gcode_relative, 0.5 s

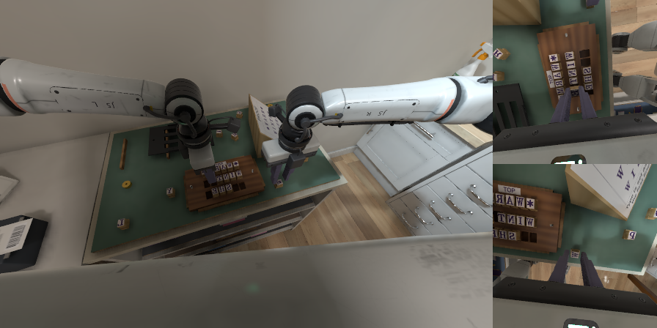R 383 -130 61, 0 0 -100, 22 -98 0, 29. L 400 83 73, 0 0 -100, -98 -21 0, 20. Base. Head -5 56. Camera 141 -6 511, 56 -4 -83, -8 -100 0

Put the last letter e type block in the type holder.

T1 G91 G1 X-2.5 Y-1.3 Z-13.4
T2 G91 G1 X0.8 Y-0.1 Z-18.2 A0.0 B0.0 C0.0 S14.1
